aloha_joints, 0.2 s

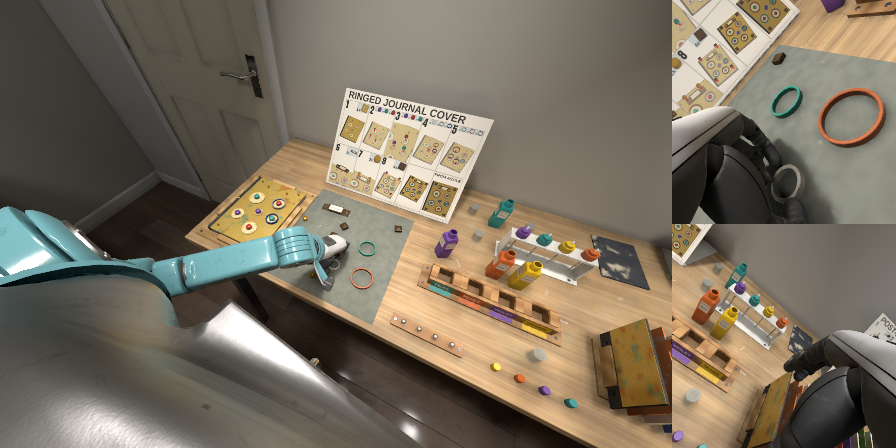R joints 18 53 -3 140 45 -97 39, 400 -304 229, 0 0 -100, 100 0 0, 96, tips 15 -12 123, 21 106 124, 4 106 125. L joints 3 41 -30 118 10 -64 43, 396 239 1, 0 0 -100, -100 5 0, 23, tips 17 -20 106, 17 -73 107, 6 -43 74. Torso joints 350. Base. Head 34 51. Camera 117 43 598, 52 35 -78, 56 -83 0
[0.058, 0.718, -0.528, 2.067, 0.167, -1.110, 0.743, 0.24, 0.017, -0.020, 0.106, 0.017, -0.073, 0.107, 0.006, -0.043, 0.074, 0.320, 0.926, -0.057, 2.435, 0.792, -1.699, 0.688, 1.00, 0.015, -0.012, 0.123, 0.021, 0.106, 0.124, 0.004, 0.106, 0.125, 0.350, 0.000, 0.000, 0.000, 0.594, 0.889]

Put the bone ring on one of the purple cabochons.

[0.056, 0.714, -0.529, 2.058, 0.161, -1.100, 0.743, 0.24, 0.016, -0.020, 0.106, 0.017, -0.073, 0.107, 0.006, -0.043, 0.075, 0.320, 0.926, -0.057, 2.435, 0.792, -1.699, 0.688, 1.00, 0.015, -0.012, 0.123, 0.021, 0.106, 0.124, 0.004, 0.106, 0.125, 0.350, 0.000, 0.000, 0.000, 0.594, 0.889]
